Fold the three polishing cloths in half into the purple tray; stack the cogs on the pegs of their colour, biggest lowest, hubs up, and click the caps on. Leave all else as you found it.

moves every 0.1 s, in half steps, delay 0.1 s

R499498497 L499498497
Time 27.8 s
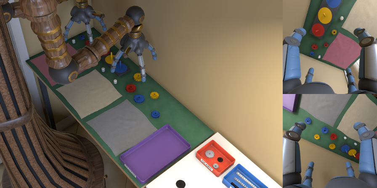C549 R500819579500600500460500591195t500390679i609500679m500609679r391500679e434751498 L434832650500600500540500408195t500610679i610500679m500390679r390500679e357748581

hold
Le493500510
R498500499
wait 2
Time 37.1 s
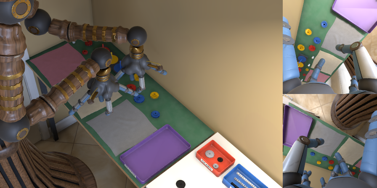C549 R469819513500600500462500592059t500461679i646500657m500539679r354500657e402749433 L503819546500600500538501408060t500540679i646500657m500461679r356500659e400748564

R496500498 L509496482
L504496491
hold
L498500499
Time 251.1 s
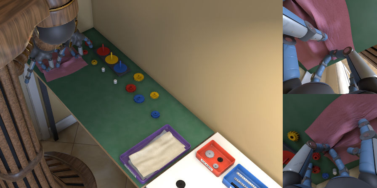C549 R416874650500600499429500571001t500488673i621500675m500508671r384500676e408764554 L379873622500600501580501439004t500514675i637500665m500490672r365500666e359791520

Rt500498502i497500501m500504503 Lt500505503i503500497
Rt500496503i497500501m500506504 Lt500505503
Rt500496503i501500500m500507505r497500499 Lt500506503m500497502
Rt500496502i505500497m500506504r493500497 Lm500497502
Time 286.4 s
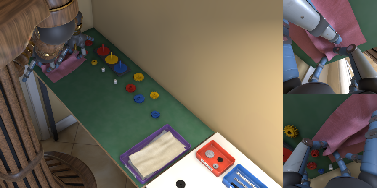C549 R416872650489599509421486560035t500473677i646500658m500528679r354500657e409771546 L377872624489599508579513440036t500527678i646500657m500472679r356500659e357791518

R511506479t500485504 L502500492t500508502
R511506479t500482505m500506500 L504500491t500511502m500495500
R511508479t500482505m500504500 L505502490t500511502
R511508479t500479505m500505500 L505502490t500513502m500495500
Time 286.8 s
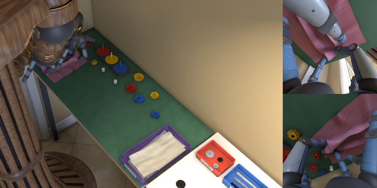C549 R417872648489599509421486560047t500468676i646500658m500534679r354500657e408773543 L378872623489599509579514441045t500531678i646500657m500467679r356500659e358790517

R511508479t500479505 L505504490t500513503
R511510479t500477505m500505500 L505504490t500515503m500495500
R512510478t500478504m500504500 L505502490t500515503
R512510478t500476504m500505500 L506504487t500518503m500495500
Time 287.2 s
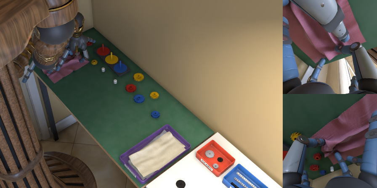C549 R419872645490599509421486560059t500461677i646500658m500539679r354500657e408775540 L378872622489599509579514441055t500537677i646500657m500462679r356500659e358790516

R514510477t500477504m500504500 L506504487t500516503
R515510474t500480505 L506504487t500518503m500495500
R515512474499500503500 L506506487t500517503
R518512475t500484505 L508506486t500516504
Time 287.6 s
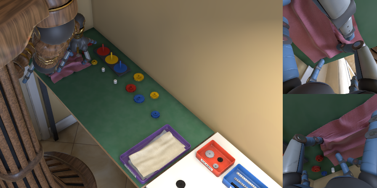C549 R421872642490599509421487560071t500453678i646500658m500543679r354500657e409777537 L378872621489599509579514441067t500544677i646500657m500457679r355500659e358790515

R518512472t500485505 L509504485
R518512472t500485505 L511506484
R517512473t500486505 L513506483t500513504
R518512472t500486504 L513506483
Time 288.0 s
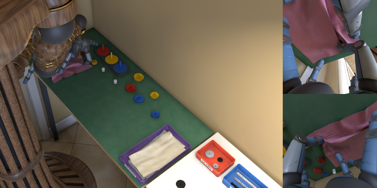C549 R423871639490599508421487559069t500455679i646500658m500544679r354500657e409779534 L380871620490599509579513441071t500546678i646500657m500455679r355500659e358790514

R518512472t500486504 L511506484
R516512476 L509506485t500513505
R514510480t500486504
R511510484
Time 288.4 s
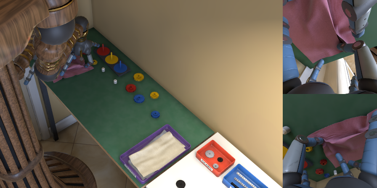C549 R426871635490599508421487559068t500456679i646500658m500544679r354500657e411781530 L381871618490599509579513441070t500545678i646500657m500455679r355500659e359789513

L504506491
Rt500486504 Lt500513504
Lt500513503
Rt500487503
R504508491t500502502m500495500 Lt500512503
R504504491t500504501
R503498493t500505500m500495500 Lt500512503
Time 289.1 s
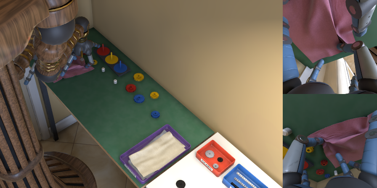C549 R426871635490599508421487559067t500457679i646500658m500544679r354500657e411782529 L381871618490599509579513441069t500544679i646500657m500455679r355500659e359789513

R497492499t500506500m500495500
R496488505m500495500 Lt500512502
R492488510t500502499m500497499
R490494511t500506498i498500502m500491497r502500502
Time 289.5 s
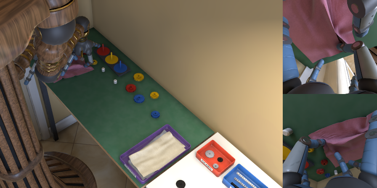C549 R426870635489599508421486560051t500465679i646500658m500537679r354500657e411782529 L381871618490599509579513441069t500544679i646500657m500455679r355500659e359789513

R491498512t500501500i500501500m500498500r501500500 Lt500511503
R491500512t500499501i500500499m500500501
R491500512i501500499r499500499 Lt500510503
R494504509r497500497
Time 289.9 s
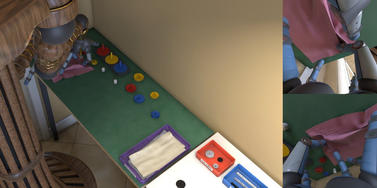C549 R424870638489599508421486560045t500468678i645500658m500532678r358500661e410780532 L381871618489599509579514441070t500545678i646500657m500455679r355500659e359789513

R495508503i504500496r497500497
R496508500i503500497r495500496 Lt500509503
R499506498i503500497
R500504500r495500496
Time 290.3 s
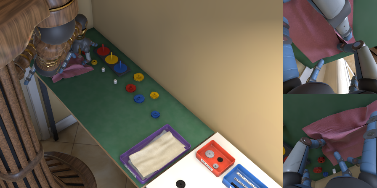C549 R423871640489599508421486560048t500466679i644500660m500533679r359500662e410779534 L381871618489599509579514441070t500545678i646500657m500455679r355500659e359789513

R500504500501500502500r496500496 Lt500509503
Rr498500498
Lt500509503
hold
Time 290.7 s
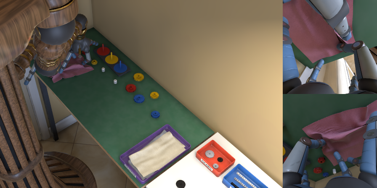C549 R423872640489599508421487560047t500466679i643500660m500533679r354500657e410778535 L381871618489599509579514441069t500544678i646500657m500455679r355500659e359789513

Lt500504502m500501500
hold
R499504498 L504504491
Rt500500501
Lt500506502
hold
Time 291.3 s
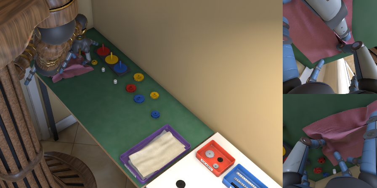C549 R423872640489599507421487560047t500467679i643500660m500533679r354500657e410779535 L382871618489599509579514441066t500542678i646500657m500456679r355500659e359789513

Lt500507502
L500506493
R498502501 L500504496t500508502
R495502503 L498504497
R493504507 L496504500
R492504510 L493504504
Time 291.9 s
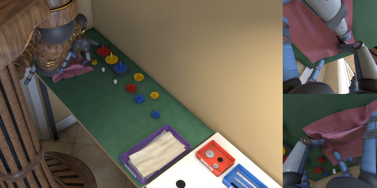C549 R422871640489599507421487560049t500465680i643500660m500533679r354500657e410778535 L381871618490599509579513441068t500544678i646500657m500456679r355500659e359789513

R492504510 L491504505
R491502508t500502499 L491504508t500505502
R489502509 L491504508
R489502509t500503499 L490504511t500501501
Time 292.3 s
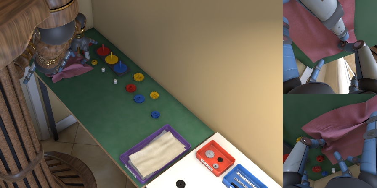C549 R421871642489599508421487560049t500465680i643500660m500533679r354500657e410777537 L380871619490599508579513440073t500549680i646500657m500456679r355500659e358790514

R489502509 L490504511t500498501
R491502508 L490504511t500496500
R494502506 L490502511t500493499
R496502505 L491502508t500491498
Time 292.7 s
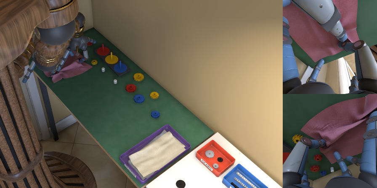C549 R419871644489599508421486560047t500467679i643500660m500533679r354500657e409776539 L379871621490599507579512440075t500551681i646500657m500456679r355500659e358790516

L493502504t500492498r498500498
Lt500497499
Lt500498499
hold
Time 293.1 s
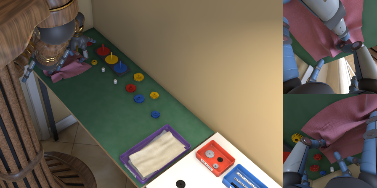C549 R419872645489599508421487560047t500467679i643500660m500533679r354500657e409775540 L378871622489599508579514440067t500543679i646500657m500456679r356500659e357790517

hold
R497502499502500499500 L497500499t500501500
R497502499501498497500 L495502503
R497502499500498496500 L493502504
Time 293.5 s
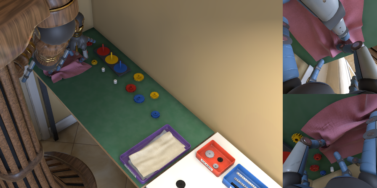C549 R418872645490599508421487560047t500467679i643500660m500533679r354500657e409775540 L377871622489599508579514440068t500544679i646500657m500456679r356500659e357790516

R498502501498500497500 L491502505
R500502500498500497500 L490502506
R499502498498500497500t500500499 L490502506
R497502499498500497500 L493502507
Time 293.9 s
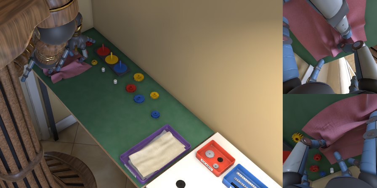C549 R418872645493600506420491560046t500467679i643500660m500533679r354500657e409774541 L376871623490599508579513440070t500546679i646500657m500456679r356500659e357791517

R498502501497500495500t500499500 L493502507t500499500m500503500r498500498
R499502498497500495500 L495500503t500497499i499500501m500504499r499500499
R501502497497500495500t500501501i503500498m500497500 L499498498t500494498i495500505m500509497r501500501
R501502497498500497500t500499500m500498499 L504498495t500501500i501500500m500504500r498500498
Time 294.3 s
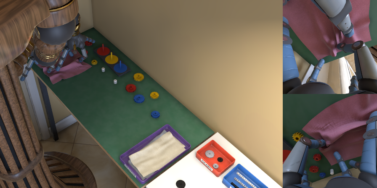C549 R418872645497600503420496560047t500467678i643500660m500533679r354500657e409773543 L375871625489599508579513440066t500544678i645500658m500459678r357500660e357791518

R502502496498500497500t500503499i500500499m500493497r504500503 L506498494t500499500i500500499m500502500
R504502495498500497500t500504500i501500499m500496500r501500500 L506500494t500496499i499500501m500505498r501500500
R502500496498500497500t500504501 L506500494t500496501i502500498m500502501r497500497
R501500494m500499502 L504500495t500493501m500502501
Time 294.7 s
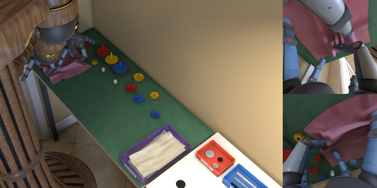C549 R419873645500600500420500560038t500470678i645500658m500528678r356500659e409772545 L376871624489599508579514440056t500541678i642500661m500465677r360500662e357791518

R503500493t500503501m500496501 L504500495t500491501
R503502493500500500500t500504500r499500500 L504500495499500498500t500496500m500503500
R505502492t500505500m500497499 L504500495t500495500m500504501
R506504491t500505500m500499499 L504500495t500495500
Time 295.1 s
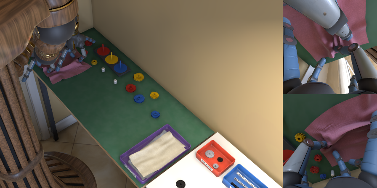C549 R419872645501600500420500560034t500474679i646500658m500527680r354500657e409772545 L377871623490599508579513440047t500533679i643500660m500466678r358500661e357791517

R506504491t500505500 Lm500504500
R506502491t500505500 L504500495499500498500t500495500m500506500
R505502492t500505500 L504500495t500495500m500506500
R505502492t500505500 L504500495t500495500m500505500
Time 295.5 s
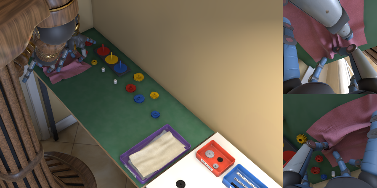C549 R420873644501600500420500560029t500480679i646500658m500528679r354500657e409772544 L378872623491599507579512440036t500527679i643500660m500472679r358500661e357791517

R505502492t500505500 L504500495499500498500t500495500m500506500
R503502493t500506500 L504500495t500495500m500506500
R503502493t500506500 L504500495499500498500t500495500m500506500
R503502493t500503498m500495498 L504500495t500495500m500506499
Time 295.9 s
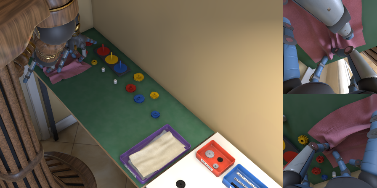C549 R421872643501600500420501560022t500485680i646500658m500527679r354500657e409773543 L379872622491599507579511440023t500521679i643500660m500478680r358500661e357791517

Rt500507495i495500504m500488495r505500504 L504500495499500498500t500495498i502500498m500508496r497500497
R500502496t500511493i493500506m500482492r507500506 L504500495498500497500t500491495i498500501m500514492r501500501
Ri492500506m500484492r508500506 L504500495t500488493i494500505m500517490r505500504
Ri492500506m500490495r508500506 L504498495499500498500t500491495i492500506m500513493r507500506
